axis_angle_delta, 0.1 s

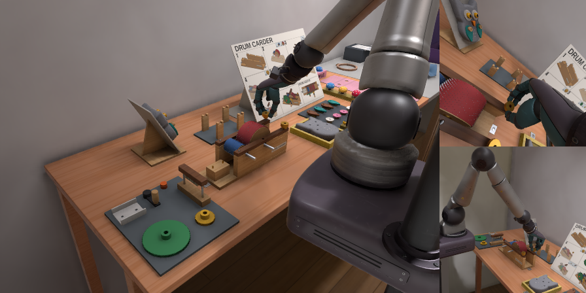R 443 -243 109, 0 0 -100, 99 -13 0, 17, tips 15 31 124, 24 64 125, 7 61 125, -10 43 56, -22 42 51. Base. Camera -58 584 556, 55 -66 -52, -77 -64 0

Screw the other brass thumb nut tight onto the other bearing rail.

position: 0.0 -0.1 -0.4; rotation: -0.32 -0.32 -0.89 0.1; gripper: 0.1; thumb: 0.1 1.3 -0.4; index: -0.1 -0.7 -0.2; middle: 0.0 -0.5 -0.2; ring: 0.0 0.0 0.0; little: 0.1 -0.1 0.1
base: 0.0 0.0 0.0
